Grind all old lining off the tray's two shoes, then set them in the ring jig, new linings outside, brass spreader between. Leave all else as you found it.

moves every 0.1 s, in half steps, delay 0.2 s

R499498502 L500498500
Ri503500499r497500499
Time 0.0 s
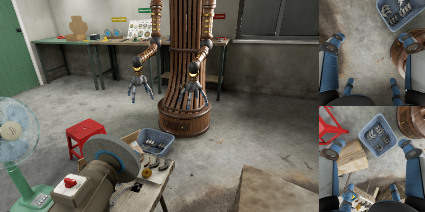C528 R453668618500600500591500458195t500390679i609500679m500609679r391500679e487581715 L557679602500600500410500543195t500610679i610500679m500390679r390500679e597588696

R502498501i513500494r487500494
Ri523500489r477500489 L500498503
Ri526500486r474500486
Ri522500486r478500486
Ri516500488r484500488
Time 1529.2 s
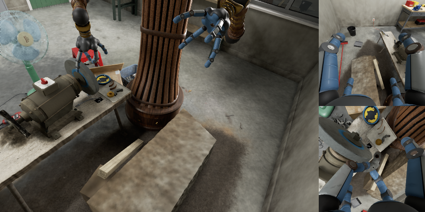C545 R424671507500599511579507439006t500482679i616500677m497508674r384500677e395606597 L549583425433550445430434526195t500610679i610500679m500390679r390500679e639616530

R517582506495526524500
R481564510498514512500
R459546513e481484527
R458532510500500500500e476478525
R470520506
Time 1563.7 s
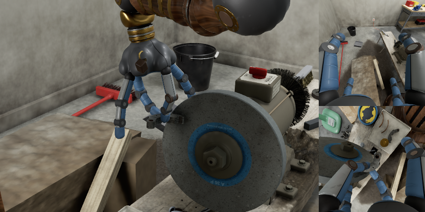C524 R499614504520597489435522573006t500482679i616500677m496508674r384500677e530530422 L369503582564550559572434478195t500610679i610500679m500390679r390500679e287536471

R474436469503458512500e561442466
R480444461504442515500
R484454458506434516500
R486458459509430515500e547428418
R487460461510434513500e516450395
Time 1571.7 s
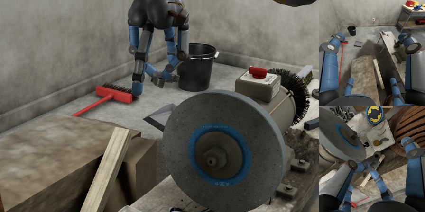C524 R502587505495600491409499541006t500482679i616500677m497508674r385500677e541519418 L369503582564550559572434478195t500610679i610500679m500390679r390500679e287536471

R601508545493502501500
R601510545495500502500m502480486
R602510547495498502500
R601510545496498500500
R582518536496500500500
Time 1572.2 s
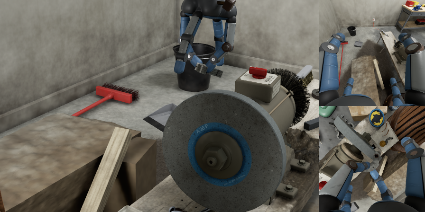C524 R529588518488597480413500549006t500482679i616500677m497508674r384500677e548512432 L369503582564550559572434478195t500610679i610500679m500390679r390500679e287536471

R560526527
R531532518
R510532513
R497522516
R498508525
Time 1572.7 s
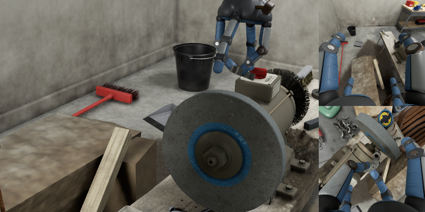C524 R546594526487596477413500549006t500482679i616500677m497508674r384500677e550509441 L369503582564550559572434478195t500610679i610500679m500390679r390500679e287536471

R504502530
R510502533
R517502530
R524502526
R523498517
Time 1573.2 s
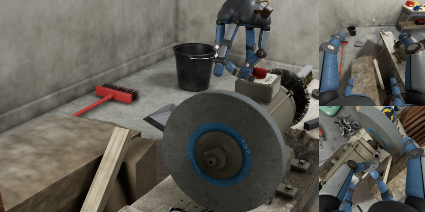C524 R547595532488597478413500549006t500482679i616500677m497508674r398499682e549508448 L369503582564550559572434478195t500610679i610500679m500390679r390500679e287536471

R520490509
R514474502
R512462497500500500500
R526472481
R541492466
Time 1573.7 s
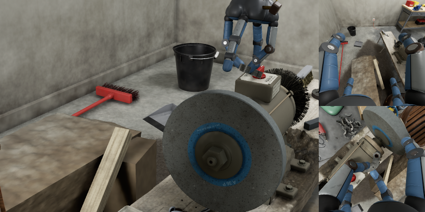C524 R552592535488597478413500549006t500482679i616500677m497508674r385500677e552505449 L369503582564550559572434478195t500610679i610500679m500390679r390500679e287536471

R532504473
R513502490
Rm501480486
R497500503
hold
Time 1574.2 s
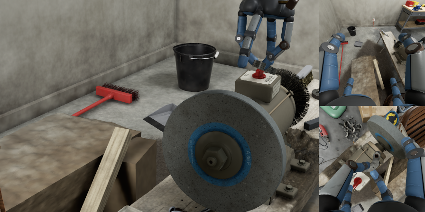C524 R559590529487597478413500548006t500482679i616500677m497508674r385500677e553503445 L369503582564550559572434478195t500610679i610500679m500390679r390500679e287536471

hold
hold
hold
hold
hold
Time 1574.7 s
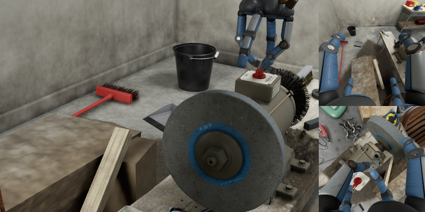C524 R559590529487597478413500548006t500482679i616500677m497508674r385500677e553503445 L369503582564550559572434478195t500610679i610500679m500390679r390500679e287536471

hold
hold
hold
hold
R499518502
